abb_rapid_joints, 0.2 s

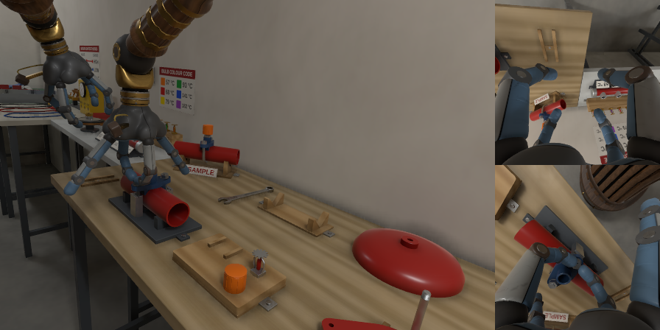R joints 16 61 -121 91 57 -64 0, 488 43 976, -1 0 -100, -2 100 0, 11, tips 0 -14 163, 137 0 165, 1 16 162, -135 0 167. L joints -63 49 127 123 -16 -75 -120, 499 405 1087, 39 15 -91, -70 69 -19, 110, tips 0 65 179, 64 0 179, 0 -65 179, -65 0 178. Torso joints 721. Base. Camera 199 -593 1238, 69 67 -29, 71 -69 9
T_ROB_R: MoveAbsJ [16.3,61.3,-121.3,91.0,57.1,-63.7,-0.3], vmax, fine, tool0;
T_ROB_R: g_MoveTo 10.5;
T_ROB_R: Set_thumb [0.0,-14.5,162.5];
T_ROB_R: Set_index [137.0,0.2,165.1];
T_ROB_R: Set_middle [0.6,15.6,162.0];
T_ROB_R: Set_ring [-135.1,-0.1,166.6];
T_ROB_L: MoveAbsJ [-63.0,48.7,127.1,123.3,-15.8,-74.9,-120.4], vmax, fine, tool0;
T_ROB_L: g_MoveTo 109.6;
T_ROB_L: Set_thumb [0.0,64.6,178.8];
T_ROB_L: Set_index [64.4,0.2,178.6];
T_ROB_L: Set_middle [0.0,-64.6,178.6];
T_ROB_L: Set_ring [-64.6,0.3,178.5];
Set_torso [721.4];
Set_base [0.0,0.0,0.0];

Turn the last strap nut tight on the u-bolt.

T_ROB_R: MoveAbsJ [19.4,56.5,-117.3,90.8,52.8,-68.1,22.9], vmax, fine, tool0;
T_ROB_R: g_MoveTo 0.0;
T_ROB_R: Set_thumb [0.0,-9.9,159.3];
T_ROB_R: Set_index [130.0,0.2,170.1];
T_ROB_R: Set_middle [-0.3,7.2,156.6];
T_ROB_R: Set_ring [-129.1,0.0,169.8];
T_ROB_L: MoveAbsJ [-63.0,48.6,127.2,123.1,-15.8,-74.7,-120.4], vmax, fine, tool0;
T_ROB_L: g_MoveTo 110.2;
T_ROB_L: Set_thumb [0.0,64.4,178.7];
T_ROB_L: Set_index [64.5,0.2,178.6];
T_ROB_L: Set_middle [0.0,-64.9,178.6];
T_ROB_L: Set_ring [-64.9,0.3,178.5];
Set_torso [722.5];
Set_base [-0.1,0.0,0.0];
